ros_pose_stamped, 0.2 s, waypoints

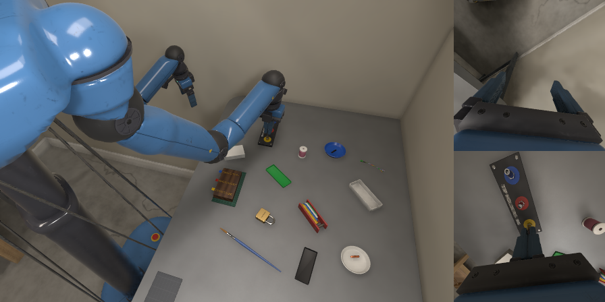R 610 -149 66, -1 1 -100, 36 -93 -1, 5. L 526 255 57, 12 1 -99, 24 97 4, 94. Base. Camera -11 -620 834, 42 50 -76, 72 -69 -5
right_pose: {position: {x: 0.6098, y: -0.1489, z: 0.0663}, orientation: {x: -0.983, y: -0.185, z: 0.002, w: 0.004}}
right_gripper: {position: 0.0046}
left_pose: {position: {x: 0.5259, y: 0.2545, z: 0.0571}, orientation: {x: 0.120, y: 0.991, z: 0.014, w: 0.059}}
left_gripper: {position: 0.0940}
base: {forward: 0.0000, left: 0.0000, turn_left: 0.000}

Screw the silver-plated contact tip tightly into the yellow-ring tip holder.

right_pose: {position: {x: 0.6093, y: -0.1496, z: 0.0660}, orientation: {x: -0.986, y: -0.168, z: 0.002, w: 0.004}}
right_gripper: {position: 0.0196}
left_pose: {position: {x: 0.5260, y: 0.2542, z: 0.0571}, orientation: {x: 0.120, y: 0.991, z: 0.014, w: 0.059}}
base: {forward: -0.0001, left: 0.0000, turn_left: 0.000}
